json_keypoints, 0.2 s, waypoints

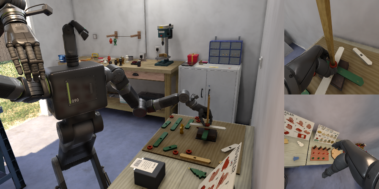R 439 -262 603, 0 0 -100, 100 0 0, 96, tips 15 -12 123, 21 106 124, 4 106 125, -13 107 122, -28 104 102. L 343 673 99, 49 -13 -86, -26 -97 0, 19, tips 14 -22 124, 15 -66 126, 7 -45 63, -10 -43 56, -22 -42 50. Base. Camera 1117 -381 739, -77 55 -33, 60 80 -4
{"right": {"points": [439.1, -261.6, 723.0, 380.8, -261.6, 603.1, 496.8, -261.5, 602.8], "thumb": [14.9, -12.0, 123.1], "index": [21.1, 105.6, 124.2], "middle": [3.9, 106.3, 125.3], "ring": [-12.5, 106.7, 121.6], "little": [-28.2, 104.3, 102.2]}, "left": {"points": [285.1, 688.3, 202.4, 338.4, 654.1, 98.6, 348.4, 692.0, 98.6], "thumb": [14.2, -21.5, 124.5], "index": [15.0, -66.3, 125.9], "middle": [6.7, -45.2, 62.7], "ring": [-9.7, -42.7, 55.6], "little": [-21.6, -41.8, 50.4]}, "base": [0.0, 0.0, 0.000]}

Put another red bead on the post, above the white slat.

{"right": {"points": [439.0, -261.7, 723.0, 380.6, -261.8, 603.2, 496.6, -261.7, 602.8]}, "left": {"points": [278.0, 690.7, 212.3, 330.4, 652.8, 108.5, 342.4, 698.2, 108.5], "thumb": [14.7, -16.1, 124.5], "index": [15.0, -74.8, 125.9], "middle": [6.7, -44.7, 66.2], "ring": [-9.7, -41.7, 57.6], "little": [-21.1, -39.8, 52.4]}}
